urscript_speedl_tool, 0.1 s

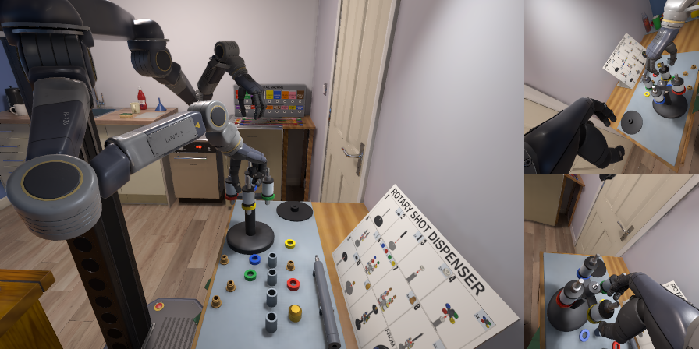R -41 325 647, 1 100 1, 75 -1 66, 46, tips 15 16 124, 23 77 126, 6 78 125, -10 41 64, -22 40 57. L -41 192 938, 0 100 0, -80 0 59, 44, tips 15 -17 124, 24 -76 125, 6 -76 125, -10 -40 66, -22 -39 59. Base. Camera 565, 0 42 91, 100 0 0

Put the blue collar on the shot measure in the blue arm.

speedl(in_tool([-0.029, 0.002, -0.029, 0.00, 0.00, 0.09]), a=5) # right
rq_move(131) # right
set_thumb([0.000, 0.000, 0.000]) # right
set_index([0.000, 0.000, 0.000]) # right
set_middle([0.000, 0.000, 0.000]) # right
set_ring([0.000, -0.002, 0.011]) # right
set_little([0.000, 0.000, 0.000]) # right
speedl(in_tool([0.000, 0.000, 0.000, 0.00, 0.00, 0.00]), a=5) # left
rq_move(139) # left
set_thumb([0.000, 0.000, 0.000]) # left
set_index([0.000, 0.000, 0.000]) # left
set_middle([0.000, 0.000, 0.000]) # left
set_ring([0.000, 0.000, 0.000]) # left
set_little([0.000, 0.000, 0.000]) # left
set_base([0.000, 0.000, 0.00])
